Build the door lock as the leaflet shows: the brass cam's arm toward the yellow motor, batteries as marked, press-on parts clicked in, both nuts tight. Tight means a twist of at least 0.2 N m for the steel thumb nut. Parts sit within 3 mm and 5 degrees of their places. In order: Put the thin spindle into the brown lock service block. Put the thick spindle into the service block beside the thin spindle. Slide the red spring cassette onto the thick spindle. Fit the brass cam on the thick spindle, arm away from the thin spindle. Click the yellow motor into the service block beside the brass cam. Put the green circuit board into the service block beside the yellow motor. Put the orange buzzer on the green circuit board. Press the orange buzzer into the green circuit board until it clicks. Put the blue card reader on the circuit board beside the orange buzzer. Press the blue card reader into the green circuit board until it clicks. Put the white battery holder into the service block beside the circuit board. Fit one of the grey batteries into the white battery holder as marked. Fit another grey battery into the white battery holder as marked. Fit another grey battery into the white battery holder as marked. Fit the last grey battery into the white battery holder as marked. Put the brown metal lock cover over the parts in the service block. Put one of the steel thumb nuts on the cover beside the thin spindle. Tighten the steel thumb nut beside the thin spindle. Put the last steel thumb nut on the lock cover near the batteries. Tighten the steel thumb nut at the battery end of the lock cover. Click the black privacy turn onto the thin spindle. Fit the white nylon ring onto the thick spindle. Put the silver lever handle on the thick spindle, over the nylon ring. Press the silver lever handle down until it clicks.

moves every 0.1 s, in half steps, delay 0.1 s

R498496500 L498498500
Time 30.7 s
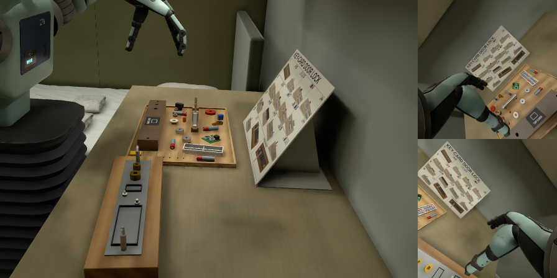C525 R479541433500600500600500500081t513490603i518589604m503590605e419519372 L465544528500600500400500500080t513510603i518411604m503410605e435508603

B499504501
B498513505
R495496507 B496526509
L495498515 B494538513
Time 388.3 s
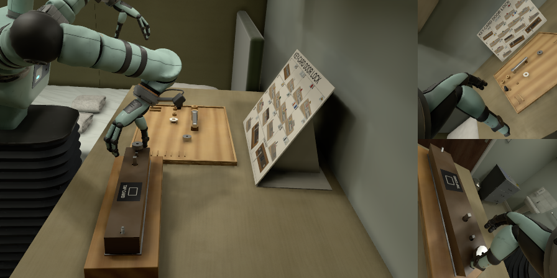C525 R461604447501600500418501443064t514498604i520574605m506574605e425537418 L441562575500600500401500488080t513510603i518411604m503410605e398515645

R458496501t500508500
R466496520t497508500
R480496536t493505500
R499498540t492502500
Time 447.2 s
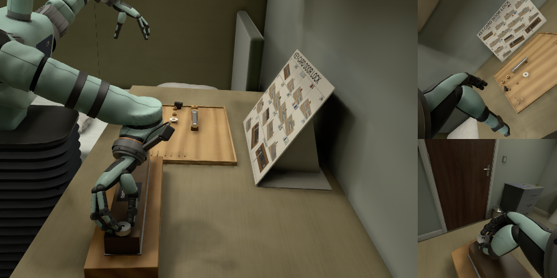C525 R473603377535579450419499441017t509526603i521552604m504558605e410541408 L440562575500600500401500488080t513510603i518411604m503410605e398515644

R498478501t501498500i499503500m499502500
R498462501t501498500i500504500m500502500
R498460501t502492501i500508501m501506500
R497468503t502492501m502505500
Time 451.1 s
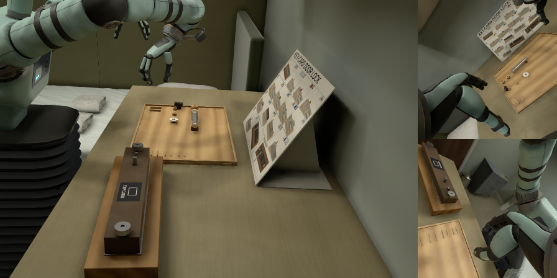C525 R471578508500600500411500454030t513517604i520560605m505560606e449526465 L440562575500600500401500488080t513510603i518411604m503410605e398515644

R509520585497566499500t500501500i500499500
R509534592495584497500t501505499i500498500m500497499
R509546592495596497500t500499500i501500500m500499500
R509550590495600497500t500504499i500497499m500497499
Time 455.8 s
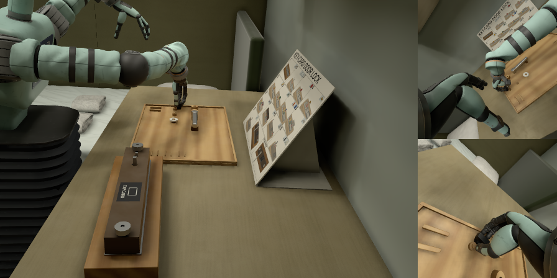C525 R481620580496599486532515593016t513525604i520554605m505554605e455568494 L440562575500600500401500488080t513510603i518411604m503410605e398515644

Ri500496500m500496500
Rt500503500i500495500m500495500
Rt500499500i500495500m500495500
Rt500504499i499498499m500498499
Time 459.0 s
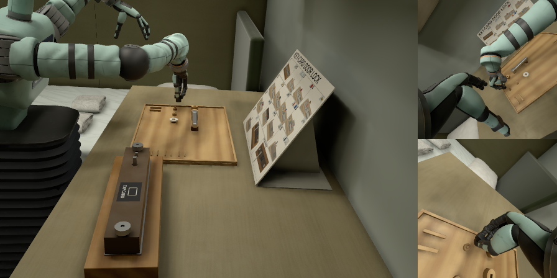C525 R481613580496599486532515593006t513530604i520549605m504548605e455564494 L440562575500600500401500488080t513510603i518411604m503410605e398515644

R497462491503494501500
R495466472503480503500
R492478450504464505500
R489484423506444506500
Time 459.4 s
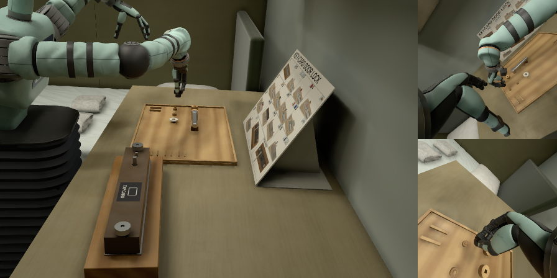C525 R480607574496599487518513598006t513530604i520549605m504548605e456562487 L440562575500600500401500488080t513510603i518411604m503410605e398515644

R488486401507426508500
R486486387507414508500
R483486379507408508500
R483484377507406508500
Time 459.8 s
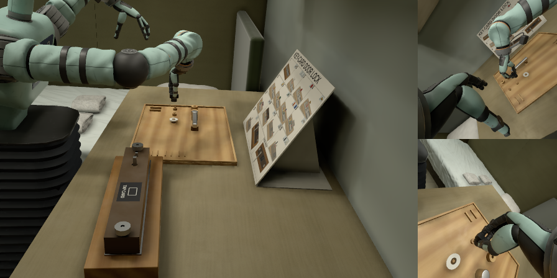C525 R478605551498600491457507590006t514530604i520549605m504548605e457562471 L440562575500600500401500488080t513510603i518411604m503410605e398515645

R485482379507406508500
R485482379506404506500
R483484379506404506500
R483484377504404505500
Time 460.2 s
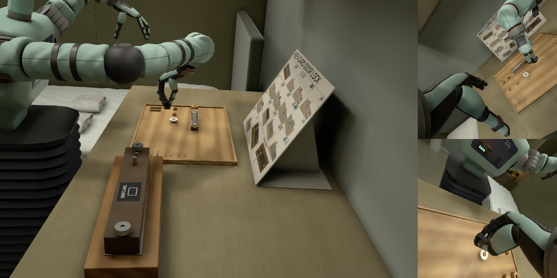C525 R475602524499600497408500539006t514530604i520549605m504548605e456554461 L440562575500600500401500488080t513510603i518411604m503410605e398515645

R483484379503406503500
R483482377504406501500
R485482377504406501500
R485484377502404499500
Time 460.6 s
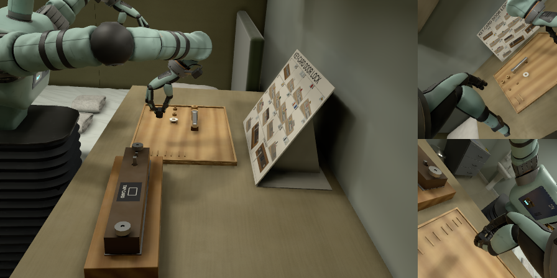C525 R472598498500600501405500469006t514530604i520549605m504548605e450540451 L440562575500600500401500488080t513510603i518411604m503410605e398515645

R483484377501404497500
R483484377503406497500
R485484379503406497500
R485484383501410496500
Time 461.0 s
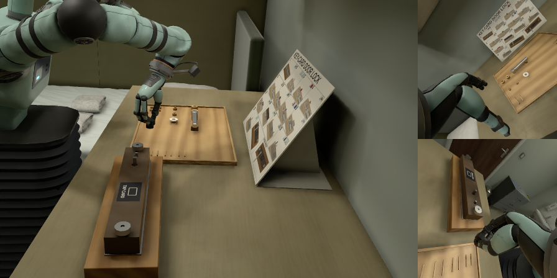C525 R469596471500600506449505414006t514530604i520549605m504548605e437528436 L440562575500600500401500488080t513510603i518411604m503410605e398515645

R485484391500416494500
R489486409502428493500
R490490425501440496500
R493500446499456496500
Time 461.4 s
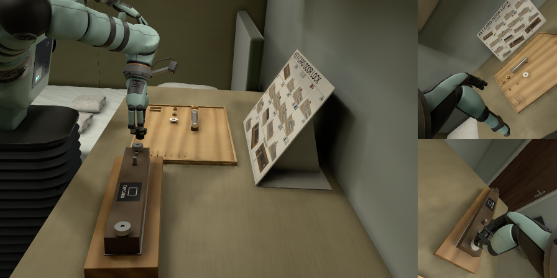C525 R467593451501600508502508400006t514530604i520549605m504548605e418527418 L440562575500600500401500488080t513510603i518411604m503410605e398515645

R494510464499472496500
R496518482499486498500
R497522497
R498514501
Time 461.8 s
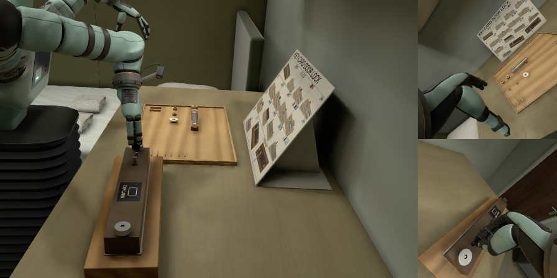C525 R466598446501600508516508402006t514530604i520549605m504548605e413530414 L440562575500600500401500488080t513510603i518411604m503410605e398515645

hold
hold
hold
hold
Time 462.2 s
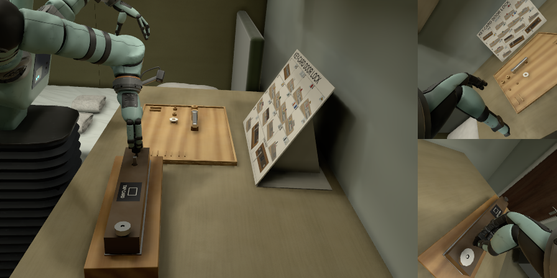C525 R466598446501600508515508402006t514530604i520549605m504548605e413530414 L440562575500600500401500488080t513510603i518411604m503410605e398515644

hold
R499496503
hold
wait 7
R499500503499498498500
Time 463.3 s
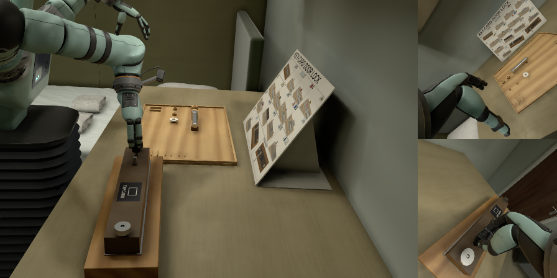C525 R466598446501600508515508401006t514530604i520549605m504548605e414530414 L440562575500600500401500488080t513510603i518411604m503410605e398515644

R499502503497498497500
R498504501
R498504501
R496504501
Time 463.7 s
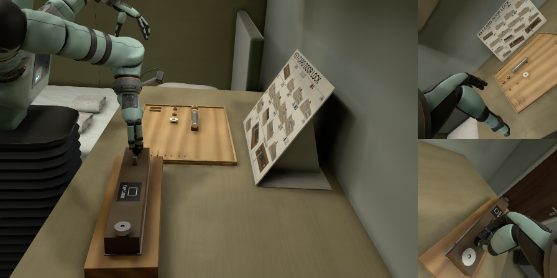C525 R466600446502600507516506402006t514530604i520549605m504548605e414530414 L440562575500600500401500488080t513510603i518411604m503410605e398515644

R496502501
R497500499
hold
R498498501
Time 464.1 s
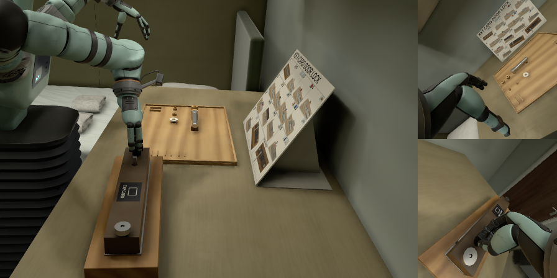C525 R466601446502600507516506402006t514530604i520549605m504548605e415531414 L440562575500600500401500488080t513510603i518411604m503410605e398515644

hold
hold
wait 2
R496500501
R494504500498498501500
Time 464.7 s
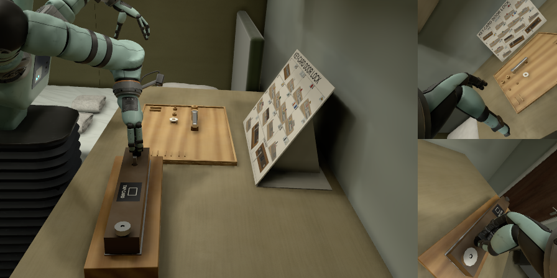C525 R466601446502600507516506402006t514530604i520549605m504548605e415531414 L440562575500600500401500488080t513510603i518411604m503410605e398515644

R496502499
hold
hold
hold
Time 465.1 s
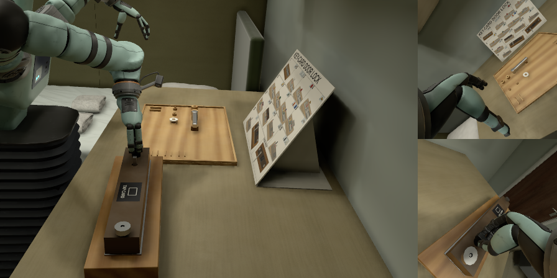C525 R466601446502600506517506402006t514530604i520549605m504548605e415531414 L440562575500600500401500488080t513510603i518411604m503410605e398515644

R498500501
hold
hold
R497506499
R497510499
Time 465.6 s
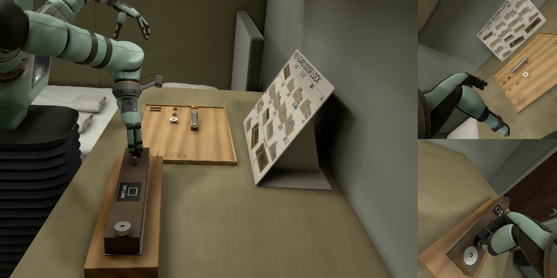C525 R466602446502600506517506402006t514530604i520549605m504548604e415531414 L440562575500600500401500488080t513510603i518411604m503410605e398515644

R497514499
R497520499
R497522499
R497524499m500492497
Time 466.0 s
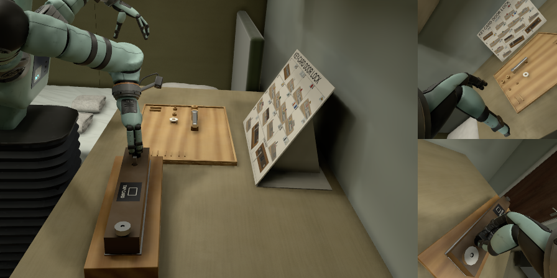C525 R466602446503600506517505402006t514530604i520549605m504548603e416531414 L440562575500600500401500488080t513510603i518411604m503410605e398515644

hold
Rt502525488
R497524499
Ri499491497
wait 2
R497524499
hold
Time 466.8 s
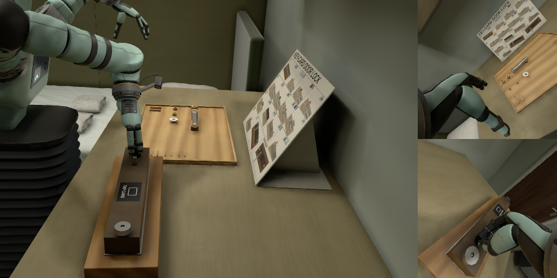C525 R466603446503600505517505402006t514531603i521550605m504549603e416531415 L440562575500600500401500488080t513510603i518411604m503410605e398516644

hold
R497512499
R497504499
R497498499
R497494499t503524488
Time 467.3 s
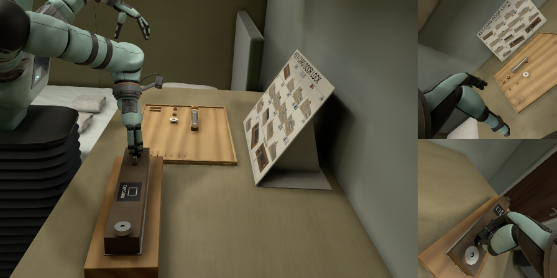C525 R466602446502600506517505402006t514531603i521550605m504549604e415531414 L441562575500600500401500488080t513510603i518411604m503410605e398516645

R497494499
R497494499i498490497
Rt502524488i498491497m500492497
hold
Rt501524488m500493497
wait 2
Rt502512495i499495498m500496498
Rt501500500i500499500m500499500
Rt500499500i500501500m500501500
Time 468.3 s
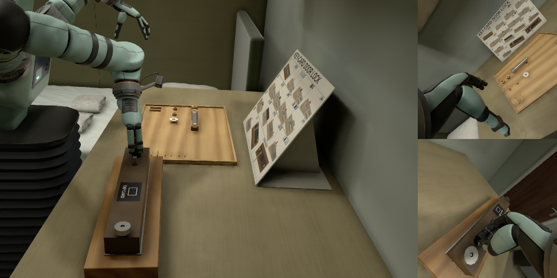C525 R466602446502600506517505402008t514530603i520551605m504549605e415531414 L440562575500600500401500488080t513510603i518411604m503410605e398515644

Rt500499500i500502500m500502500
Rt500499500i500503500m500503500
R498496501t500499499i500503500m500503500
Rt500498499i500503500m500503500
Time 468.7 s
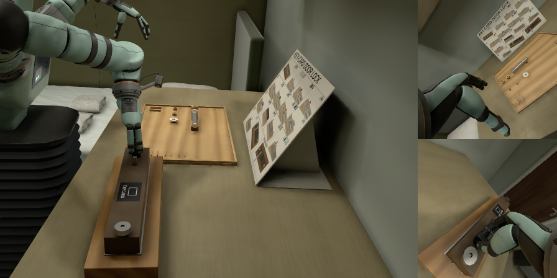C525 R466602446502600506517506402013t514527604i521553606m504552605e415531414 L440562575500600500401500488080t513510603i518411604m503410605e398515644

hold
R498490501
R498478501t499499501
R496472501t499499501m501501500
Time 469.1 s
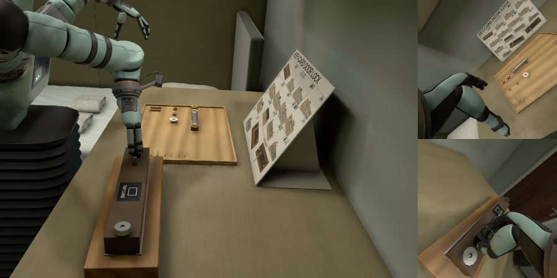C525 R466600446502600506517506402017t514525603i521555606m504554605e414531414 L440562575500600500401500488080t513510603i518411604m503410605e398515644

R496476501t499499501
R498484501t499499501
hold
R498496501
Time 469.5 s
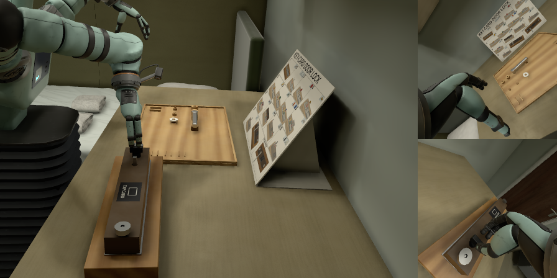C525 R466596446502600506517506402019t513524604i521555606m505555605e413530414 L440562575500600500401500488080t513510603i518411604m503410605e398515644

R498496501
hold
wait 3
R501482521499496498500t500495500i499505500m500505500
R503468547499492498500t500490500i499510500m500510500
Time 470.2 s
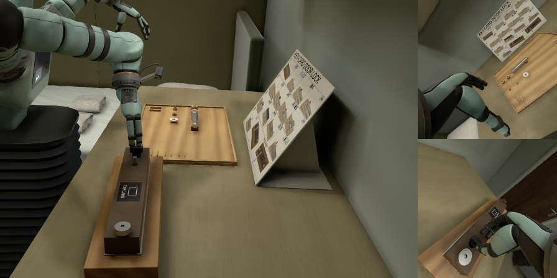C525 R466596447502600506517506402019t513524605i520556606m505555605e414529414 L440562575500600500401500488080t513510603i518411604m503410605e398515644

R507464580500486500500
R512468608500478500500i500505500
R515494621498470501500e575468581
R516522625497464499500
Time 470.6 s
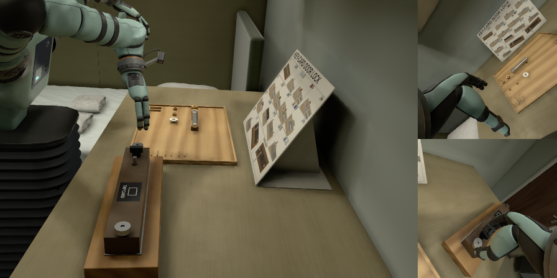C525 R469590466502600505531504405038t513514605i520565606m505565605e427522428 L440562575500600500401500488080t513510603i518411604m503410605e398515644

R514536626497462499500
R514540626498462501500
R514540626500462500500
R514540626500462500500
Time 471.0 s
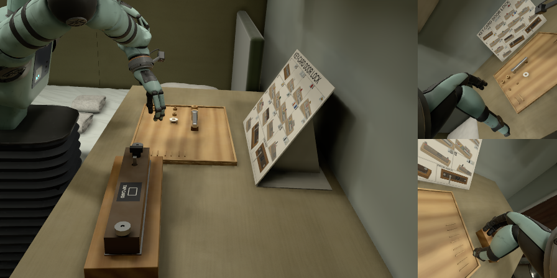C525 R472598493501600502556502417039t513514605i520565606m505565605e443523450 L440562575500600500401500488080t513510603i518411604m503410605e398515644

R514540626497460499500
R514540626497460499500
R516538625500462500500
R515538621502466499500
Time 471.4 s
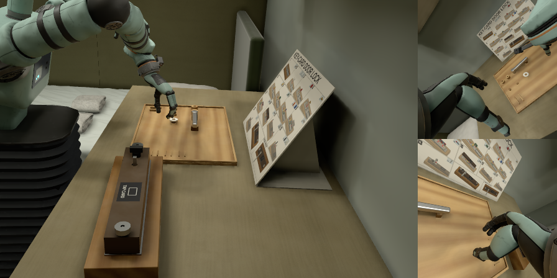C525 R476607521500600500578500437039t513514605i520565606m505565605e451529474 L440562575500600500401500488080t513510603i518411604m503410605e398515644

R514536605502474499500
R511532585502482499500
R507522559502488499500
R504512537502492499500
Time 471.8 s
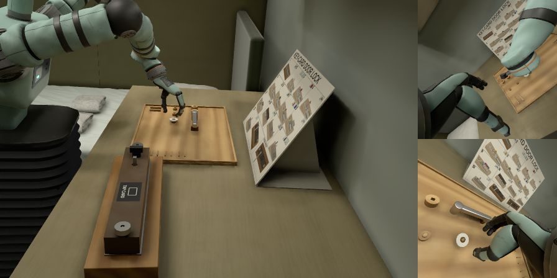C525 R479615543499600499587500451039t513514605i520565606m505565605e452537490 L440562575500600500401500488080t513510603i518411604m503410605e398515644

R501504516
hold
R499498498
hold
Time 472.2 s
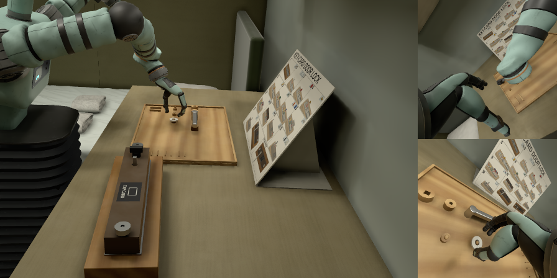C525 R479616547500600500588500453039t513514605i520565606m505565605e452538492 L440562575500600500401500488080t513510603i518411604m503410605e398515644

hold
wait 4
R498506494
R498514494
R499518496
